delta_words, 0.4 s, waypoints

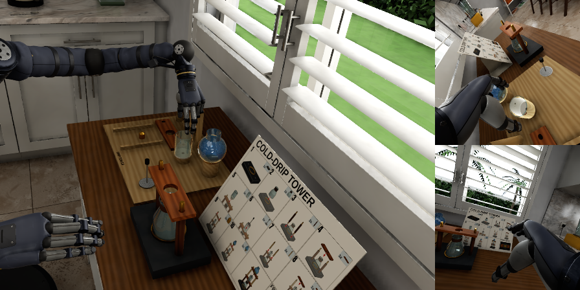R -200 522 469, 48 73 49, 82 -57 5, 96, tips 15 -12 123, 21 106 124, 4 106 125, -13 107 122, -28 104 102. L -40 643 1104, 0 100 0, -36 0 93, 87, tips 15 4 124, 23 -98 126, 7 -99 125, -10 -40 66, -22 -39 60. Base. Camera 1562, 6 55 84, 99 -10 0

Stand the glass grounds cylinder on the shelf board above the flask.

R right 0 L down 42 away 1 ccw 2 tipright 1 close 15t500491500i500507500m500508500r500500500l500500500 B500500500
